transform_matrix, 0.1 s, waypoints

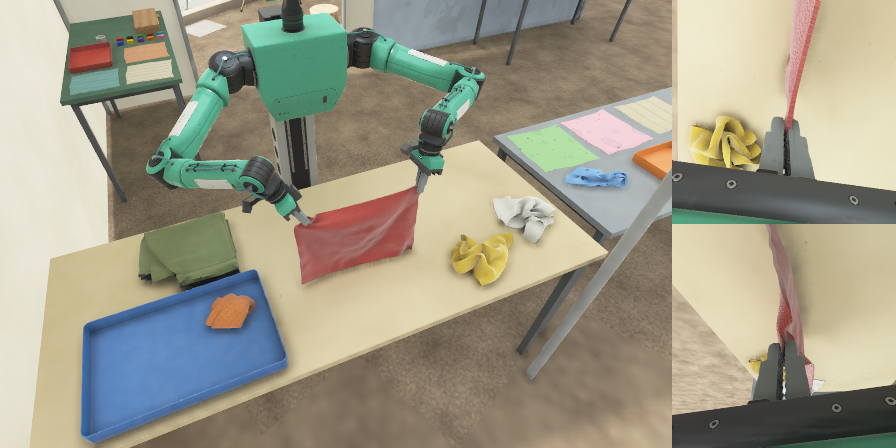R 648 -172 1048, 10 50 -86, -99 0 -12, 4. L 646 199 1046, 12 -18 -98, -99 0 -12, 3. Base. Camera 1454 -362 1870, -66 23 -72, 35 94 -2
right matrix: 0.056 -0.993 0.105 0.648 -0.869 0.004 0.495 -0.172 -0.492 -0.119 -0.862 1.048; gripper: 0.004
left matrix: -0.025 -0.992 0.122 0.646 -0.984 0.003 -0.177 0.199 0.176 -0.124 -0.977 1.046; gripper: 0.003
base: 0.000 0.000 0.000

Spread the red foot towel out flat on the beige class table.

right matrix: 0.119 -0.970 0.211 0.595 -0.867 0.003 0.499 -0.173 -0.484 -0.242 -0.841 0.997; gripper: 0.000
left matrix: -0.051 -0.970 0.236 0.593 -0.985 0.010 -0.175 0.199 0.167 -0.242 -0.956 0.996; gripper: 0.000
base: 0.000 0.001 0.000
